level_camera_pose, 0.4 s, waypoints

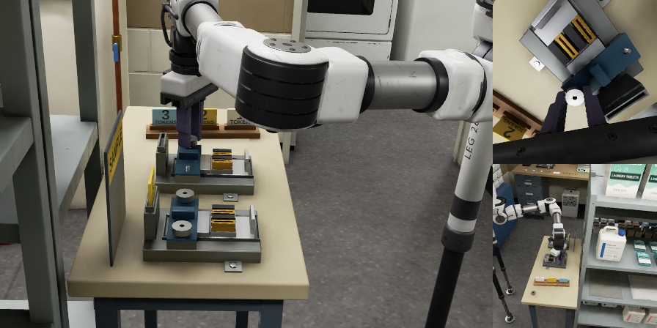R -75 453 1015, 0 100 0, -45 0 -89, 25. Base. Camera 511, 2 44 90, 100 -5 0
R481613504500600500455500411025 B500500500

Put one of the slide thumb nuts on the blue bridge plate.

R481614504500600500445500416040
